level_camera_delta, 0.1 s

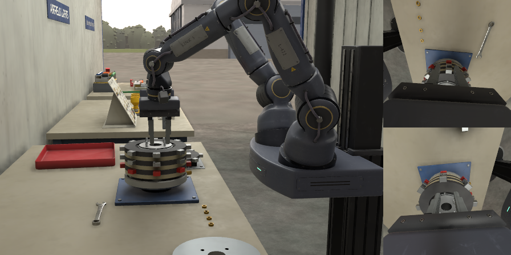R -114 265 1495, 1 99 -12, 99 0 11, 33. L -90 266 1273, -1 99 12, -99 1 -11, 33. Base. Camera 1289, 0 18 98, 100 0 0

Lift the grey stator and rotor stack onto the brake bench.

R489509530500500500500 L489508530500500500500
